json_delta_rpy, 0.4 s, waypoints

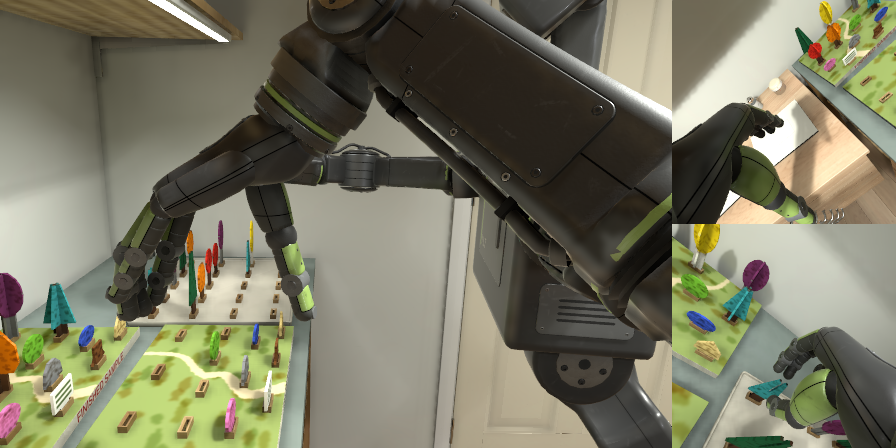R 688 -183 990, 13 2 -99, 98 18 13, 27, tips 15 26 124, 24 68 125, 7 68 126, -10 40 66, -22 39 60. L 359 360 1141, 0 0 -100, -100 0 0, 96, tips 15 12 123, 21 -106 124, 4 -106 125, -13 -107 122, -28 -104 102. Base. Camera 239 682 1282, 12 -96 -24, -99 -13 2

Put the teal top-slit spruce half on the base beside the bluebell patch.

{"right": {"position": {"x": 36.6, "y": -19.4, "z": -16.9}, "rotation": {"roll": 0.7, "pitch": -0.2, "yaw": 0.2}, "grip": 0.27, "thumb": {"thumb_x": -0.1, "thumb_y": 0.3, "thumb_z": 0.0}, "index": {"index_x": 0.0, "index_y": -0.2, "index_z": 0.0}, "middle": {"middle_x": 0.0, "middle_y": 0.4, "middle_z": -0.7}, "ring": {"ring_x": 0.0, "ring_y": 0.0, "ring_z": 0.2}, "little": {"little_x": 0.4, "little_y": -0.2, "little_z": -0.8}}, "left": {"position": {"x": 0.0, "y": 0.0, "z": -0.1}}}
